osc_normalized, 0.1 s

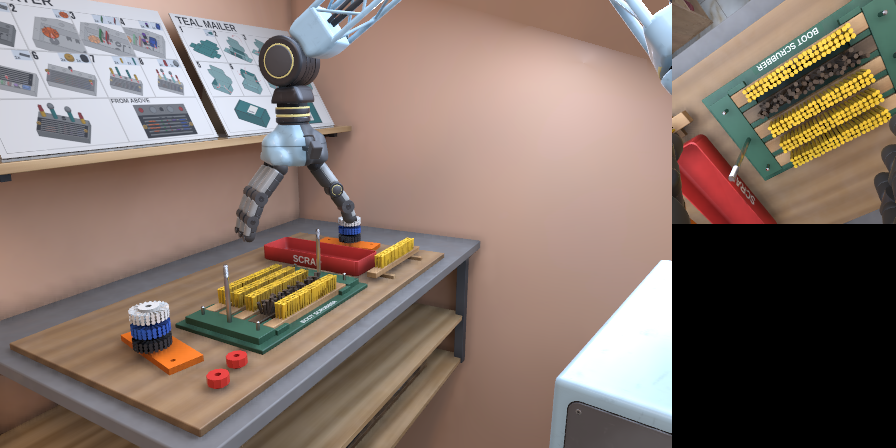R 726 -45 161, 0 -1 -100, 42 91 -1, 152, tips 0 -101 171, 30 99 173, 0 99 173, -30 99 173. Camera 67 575 376, 66 -72 -24, -74 -67 -2

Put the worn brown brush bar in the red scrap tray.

[-0.042, 0.082, -0.002, 0.012, -0.005, 0.275, -1.00, 0.000, 0.000, 0.000, 0.000, 0.000, 0.000, 0.000, 0.000, 0.000, 0.000, 0.000, 0.000]
